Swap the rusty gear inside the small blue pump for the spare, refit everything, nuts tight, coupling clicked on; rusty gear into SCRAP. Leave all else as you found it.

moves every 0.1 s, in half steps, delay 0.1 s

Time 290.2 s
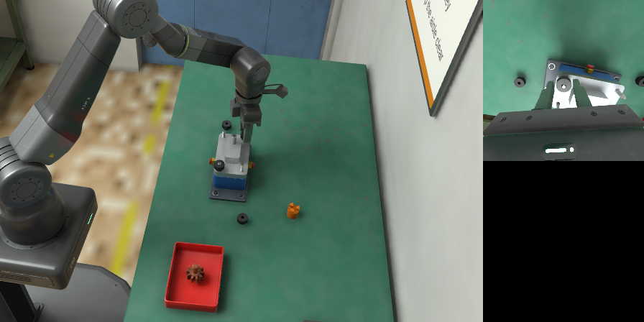C548 R520769516500600500530500405034e453652488

R498498499500384500500
R498498499500386500500
R498498499500386500500
R498498499500384500500
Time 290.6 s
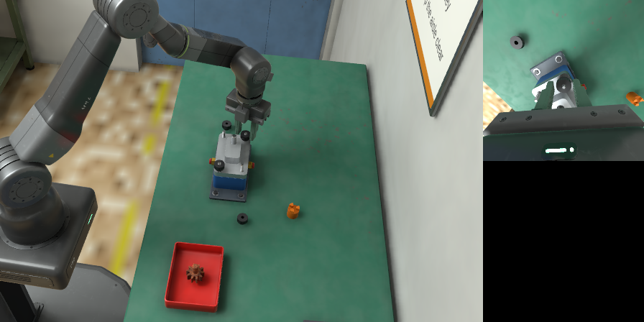C548 R520769516500600500592500461034e453652488

R498498499500392500500
R496498498500434500500
R497498496501476498500
hold
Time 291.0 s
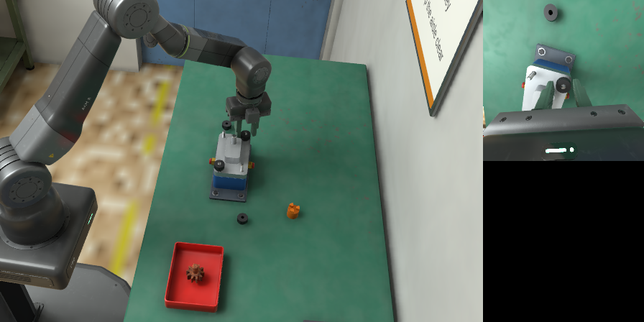C548 R520769516500600500595500531034e453652488

hold
R498498499500502500466
R498498499500506500500
R498498499500526500500
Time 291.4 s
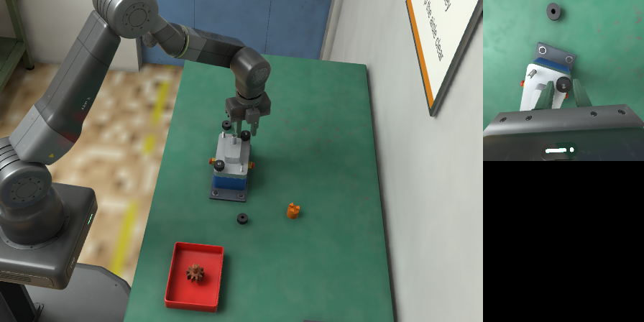C548 R520769516500600500594500533034e453652487

R498498499500550500500
R498498499500578500500
R498498499500602500500
R498498499500614500500
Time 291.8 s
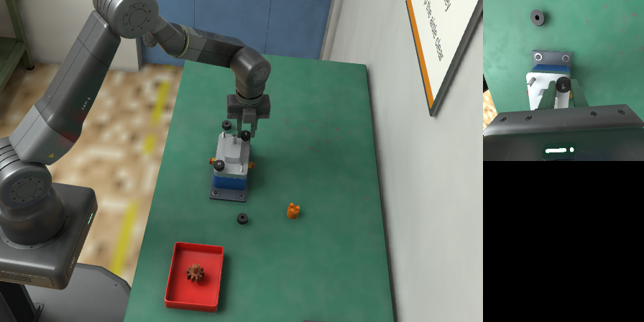C548 R520769516500600500600500497027e453652487

R498498499500616500500
R498498499500614500500
R498498499500614500500
R498498499501616498500
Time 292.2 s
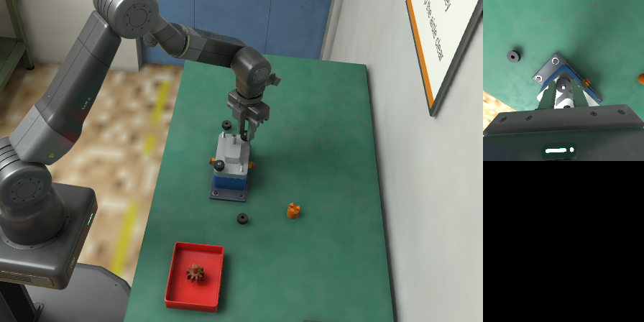C548 R520769516500600500563500422027e453652488

R498498499501608498500
R498498499501566498500
R498498499500524500500
hold
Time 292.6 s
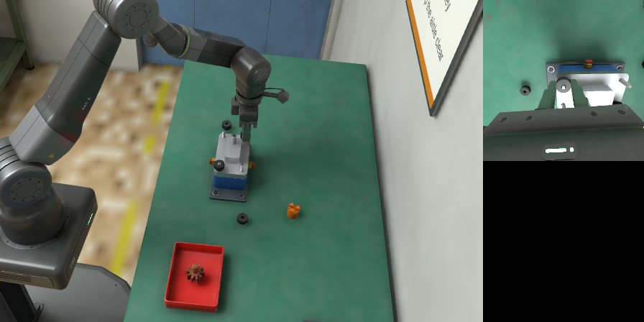C548 R520769516500600500497500400027e453652488

hold
R498498499500498500510
R498498499500494500507
R498498499500476500500
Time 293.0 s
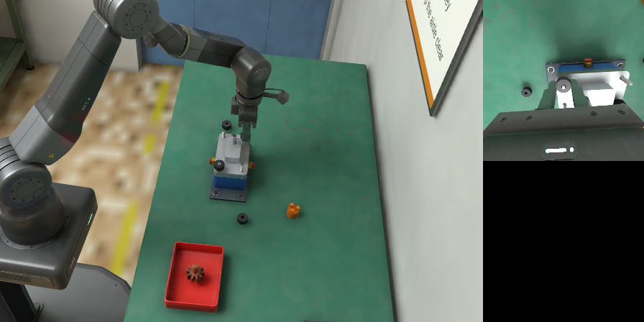C548 R520769516500600500495500400027e453652488

R496498498500450500500
R496498498500420500500
R497498496500398500500
R499498497500388500500
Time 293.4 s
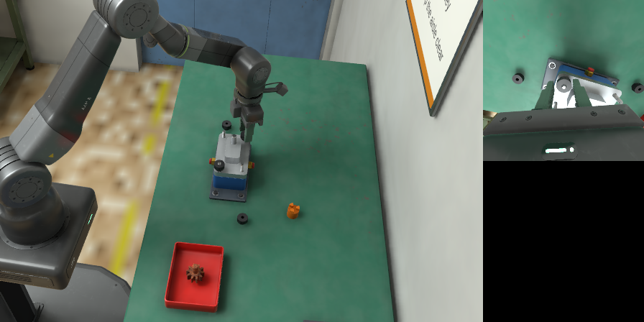C548 R520769516500600500540500408034e453652488

R498498499500384500500
R498498499500384500500
R496498498500386500500
R497498496500386500500
